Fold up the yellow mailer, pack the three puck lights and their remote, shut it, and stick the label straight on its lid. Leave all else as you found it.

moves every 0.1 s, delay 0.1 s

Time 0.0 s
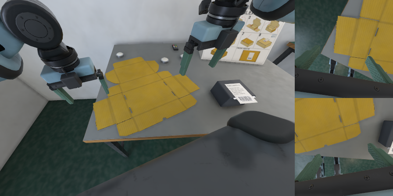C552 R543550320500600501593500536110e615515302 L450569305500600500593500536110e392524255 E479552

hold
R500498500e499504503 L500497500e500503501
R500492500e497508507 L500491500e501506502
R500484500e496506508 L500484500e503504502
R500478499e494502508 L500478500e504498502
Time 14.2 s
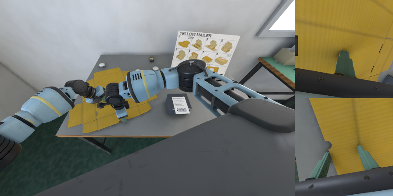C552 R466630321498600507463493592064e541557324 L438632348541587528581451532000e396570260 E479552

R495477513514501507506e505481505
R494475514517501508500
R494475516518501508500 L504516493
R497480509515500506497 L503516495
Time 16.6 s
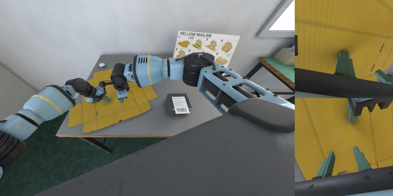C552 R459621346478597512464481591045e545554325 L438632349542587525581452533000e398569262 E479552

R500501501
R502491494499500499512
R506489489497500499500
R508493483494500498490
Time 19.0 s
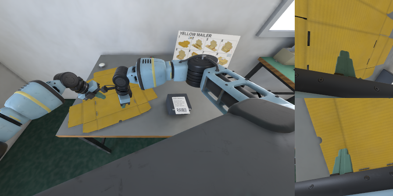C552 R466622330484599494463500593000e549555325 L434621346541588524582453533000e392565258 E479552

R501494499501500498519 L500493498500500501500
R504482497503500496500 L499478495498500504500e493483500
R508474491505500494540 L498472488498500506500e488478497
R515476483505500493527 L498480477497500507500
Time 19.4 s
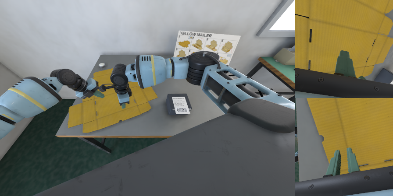C552 R467617329488599497463498593023e549552326 L434615344538590523584456533000e391561258 E479552

R519484478505500493530 L497491477498500505500
R519493477505500494500 L498497488499500502500
R514498482503500495500
R507500492
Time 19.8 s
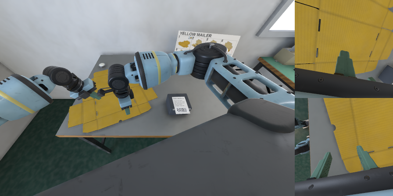C552 R474611320497600505463495593060e551546327 L432612337532592521586462534000e385557254 E479552

R501501498500500499500
R500501500 L500500500
hold
hold
R500500500
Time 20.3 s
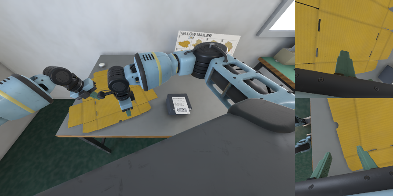C552 R475611319499600505463495593060e551546327 L433611337533592521586462534000e385557254 E479552

L500499501
hold
L501500500
hold
hold
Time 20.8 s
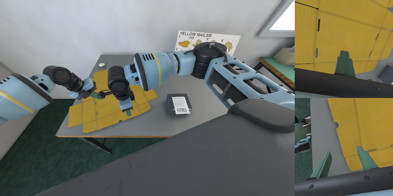C552 R475611319499600505463495593060e551546327 L433611337533592521586462534000e386557254 E479552

R494509500e494501499 L503508507500500499500
R489517500501500501500 L506517515501500498500
R488523500 L507524518501500497500
R489524500 L507525517501499497500
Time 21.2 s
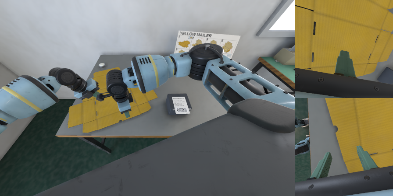C552 R472617319498600506463494593060e547548326 L435617342535591522585459534000e390560258 E479552

R490525500501499500500 L507526515501499497500
R492525500 L506527513502500497500
R494525500501499501500 L505527510502500497500
R496524500 L503526507501499498500
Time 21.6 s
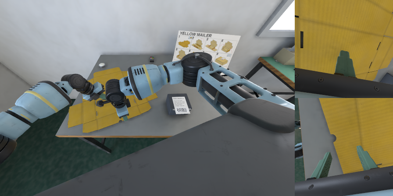C552 R468628319498600507462493592060e543555324 L438629348539589524583455533000e397567261 E479552

R498519500501500501500 L502521504501499498500
R499514501 L501516501
R497509507 L502517497e502505499
R494509514501500500500 L504516494e498503497
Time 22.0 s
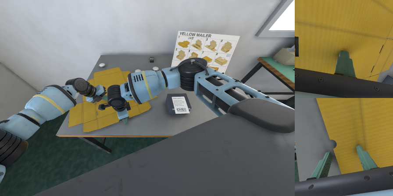C552 R467633320497600507462493592062e541558324 L437632350541587526581452533000e398570263 E479552

R493508517502500501500 L505516492
R493507519 L505516491
R494503516505501502500
R496500512
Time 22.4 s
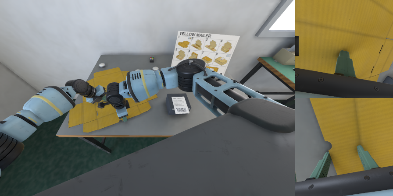C552 R466633322499600505461495592063e540558324 L437632350540587528581452533000e397570261 E479552

R496496512
R496491512
R496485512507501504500e504486504
R495481512510501505506
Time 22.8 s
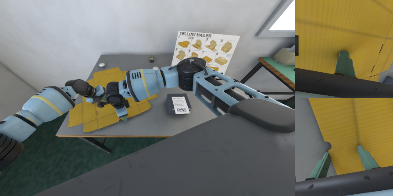C552 R466631322498600507461492592064e540557324 L438632349540587528581452533000e397570261 E479552

R494478514514501507500
R494476516517501508500
R493476517517501508500 L504517494
R494478514516501507490 L504517495
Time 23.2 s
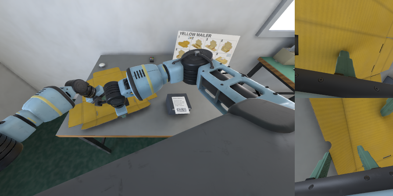C552 R465622325490596525462473589063e542551325 L438632349540587528581452533000e397570261 E479552

R500486500512500506500 L502516498
R506496484507500504496 L501516500
R509511477e498504499 L501515501
R509526479501501500495 L500514502
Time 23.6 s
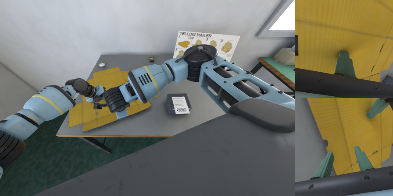C552 R466617322483591539465457583050e544548326 L438632350541587526581452534000e398569262 E479552

R504529489 L500513502
R500525501
R496515512
R492504519
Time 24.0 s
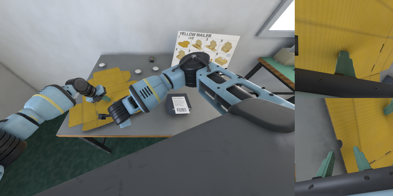C552 R467628318484590540465457583045e543553325 L438632350541588525581452534000e399569262 E479552

R491492520499499500500
R492485519498499499500
R493481521496500499500
R493479524495500500500
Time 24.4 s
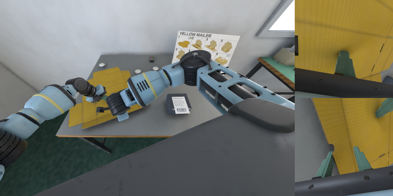C552 R464624325484591537464459584046e543552325 L437632350541588526581452534000e399569263 E479552

R492483530493499502500
R491489535490498503500e508494502
R492498538489498504500e506500501
R492505538489498504500
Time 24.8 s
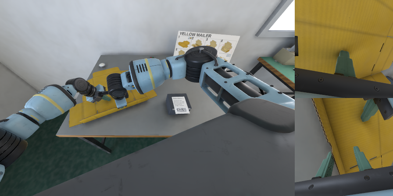C552 R461618337481595525463470588046e545549326 L438632351541587526581452534000e399570263 E479552

R494512533489498503500
R495516527490499502497
R496515519493500500500
R497511512496500498508
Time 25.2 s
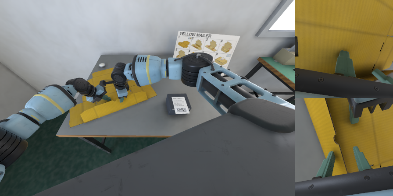C552 R458623348478597508462484591045e543554325 L437632351541587527581452533000e399570263 E479552

R500502505
R503496497500500499507
R506493490498500499500
R509495482495500498490
